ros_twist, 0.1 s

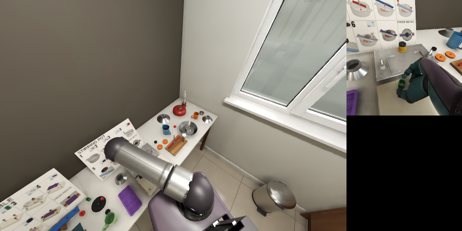R 394 167 59, 14 48 -87, 96 -26 1, 16, tips 15 25 124, 15 69 126, 6 43 74, -10 40 65, -22 39 59. Base. Camera 15 118 989, 63 -32 -71, -46 -89 0

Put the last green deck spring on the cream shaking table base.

twist: {linear: {x: -0.010, y: -0.019, z: 0.103}, angular: {x: 0.00, y: 0.00, z: 0.00}}
gripper: {position: 0.020}
thumb: {thumb_x: 0.000, thumb_y: 0.000, thumb_z: 0.000}
index: {index_x: 0.000, index_y: 0.000, index_z: 0.000}
middle: {middle_x: 0.000, middle_y: 0.000, middle_z: 0.000}
ring: {ring_x: 0.000, ring_y: 0.000, ring_z: 0.000}
little: {little_x: 0.000, little_y: 0.000, little_z: 0.000}
cmd_vel: {linear: {x: 0.000, y: 0.000}, angular: {z: 0.00}}
